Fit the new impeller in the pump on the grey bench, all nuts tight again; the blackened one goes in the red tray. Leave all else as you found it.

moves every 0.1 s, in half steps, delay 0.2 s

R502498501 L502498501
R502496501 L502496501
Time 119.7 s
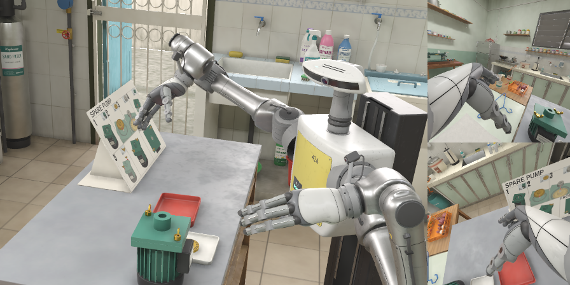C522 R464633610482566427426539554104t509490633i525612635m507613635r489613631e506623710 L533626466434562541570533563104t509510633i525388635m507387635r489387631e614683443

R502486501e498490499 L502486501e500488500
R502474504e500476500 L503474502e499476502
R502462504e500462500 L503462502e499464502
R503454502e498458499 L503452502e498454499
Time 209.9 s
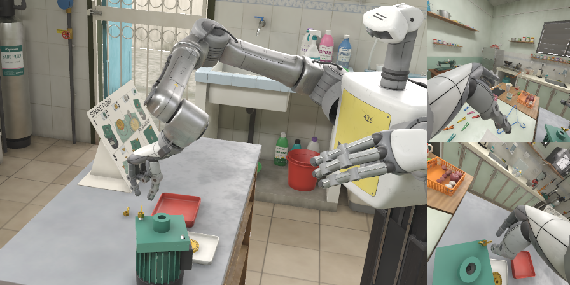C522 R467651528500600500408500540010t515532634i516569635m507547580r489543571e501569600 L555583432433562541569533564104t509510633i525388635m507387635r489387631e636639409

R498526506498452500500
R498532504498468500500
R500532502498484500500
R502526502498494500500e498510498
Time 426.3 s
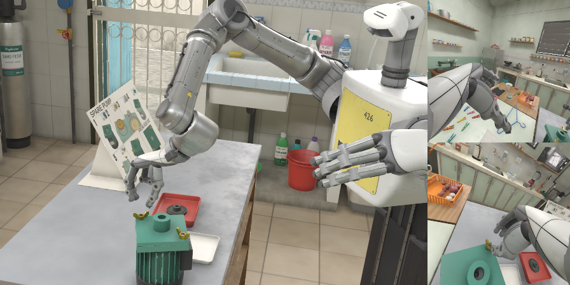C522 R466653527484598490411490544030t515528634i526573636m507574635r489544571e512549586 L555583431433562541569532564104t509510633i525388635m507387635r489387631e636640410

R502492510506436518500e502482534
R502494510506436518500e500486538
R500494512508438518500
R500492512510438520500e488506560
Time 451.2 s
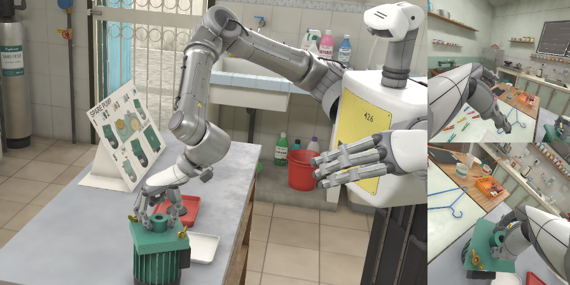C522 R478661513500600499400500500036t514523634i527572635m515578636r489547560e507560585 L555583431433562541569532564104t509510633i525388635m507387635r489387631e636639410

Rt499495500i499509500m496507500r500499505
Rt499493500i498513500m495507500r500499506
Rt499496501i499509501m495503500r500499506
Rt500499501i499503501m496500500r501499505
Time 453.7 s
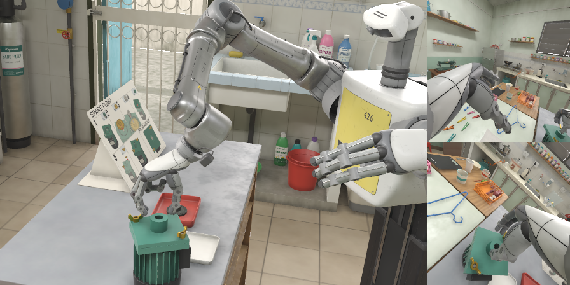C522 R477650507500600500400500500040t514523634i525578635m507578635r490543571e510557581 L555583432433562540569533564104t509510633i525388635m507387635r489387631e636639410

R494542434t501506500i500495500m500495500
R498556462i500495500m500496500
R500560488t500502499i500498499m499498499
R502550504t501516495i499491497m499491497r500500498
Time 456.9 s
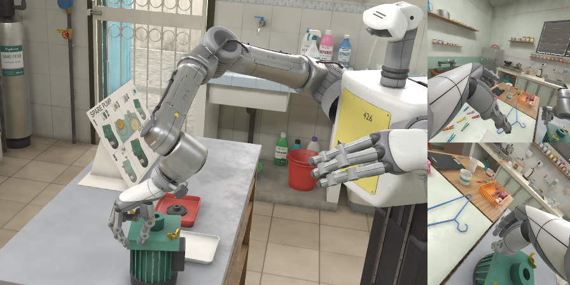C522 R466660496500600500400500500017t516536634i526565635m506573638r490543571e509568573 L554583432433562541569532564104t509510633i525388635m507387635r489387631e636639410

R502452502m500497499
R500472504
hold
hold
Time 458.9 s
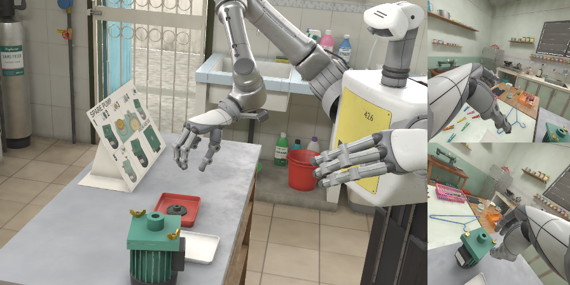C522 R497631533475595479417468454040t514523634i526579636m507578636r490543571e519536621 L555583432433562541569533564104t509510633i525388635m507387635r489387631e636640410

hold
R502498504
hold
hold
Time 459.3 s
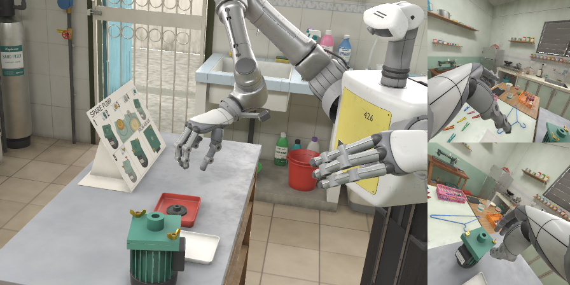C522 R497631533476595479417468454040t514523634i526579636m507578636r490543571e519536622 L555583431433562541569532564104t509510633i525388635m507387635r489387631e636640410

hold
hold
hold
hold
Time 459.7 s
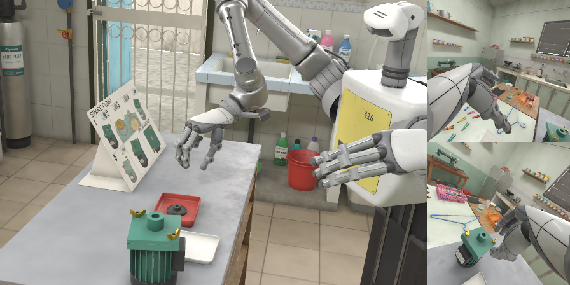C522 R497631533475595479417468454040t514523634i526579636m507578636r490543571e519536622 L555583431433562541569532564104t509510633i525388635m507387635r489387631e636640410

hold
hold
hold
hold
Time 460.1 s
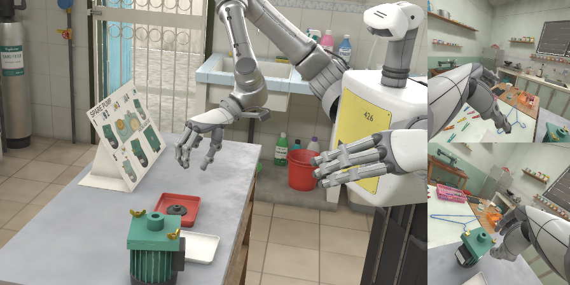C522 R497631533476595479417468454040t514523634i526579636m507578636r490543571e519536622 L555583431433562541569532564104t509510633i525388635m507387635r489387631e636640410

hold
hold
hold
hold
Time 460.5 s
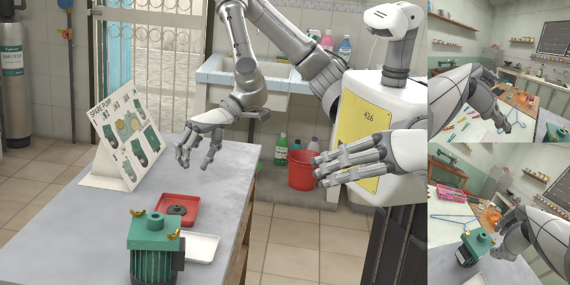C522 R497631533476595479417468454040t514523634i526579636m507578636r490543571e519536622 L555583431433562541569532564104t509510633i525388635m507387635r489387631e636640410

done
